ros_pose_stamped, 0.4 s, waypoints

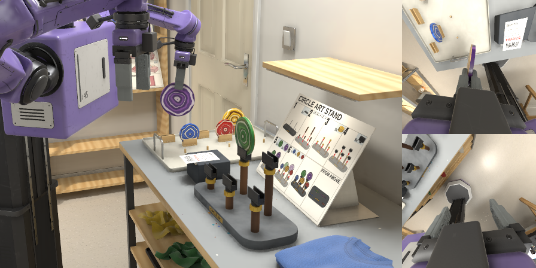R 335 -255 429, 0 0 -100, 0 -100 0, 94. L 225 472 277, -14 -2 -99, 19 -98 -1, 9. Base. Camera 707 -1243 665, -22 93 -30, 97 23 0
right_pose: {position: {x: 0.3352, y: -0.2550, z: 0.4294}, orientation: {x: 1.000, y: 0.000, z: 0.000, w: 0.001}}
right_gripper: {position: 0.0940}
left_pose: {position: {x: 0.2246, y: 0.4716, z: 0.2770}, orientation: {x: 0.993, y: 0.095, z: -0.069, w: 0.002}}
left_gripper: {position: 0.0090}
base: {forward: 0.0000, left: 0.0000, turn_left: 0.000}

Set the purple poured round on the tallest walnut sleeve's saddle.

right_pose: {position: {x: 0.3356, y: -0.2550, z: 0.4294}, orientation: {x: 1.000, y: 0.000, z: 0.000, w: 0.000}}
left_pose: {position: {x: 0.2916, y: 0.3497, z: 0.2914}, orientation: {x: 0.997, y: -0.046, z: -0.069, w: -0.004}}
left_gripper: {position: 0.0000}
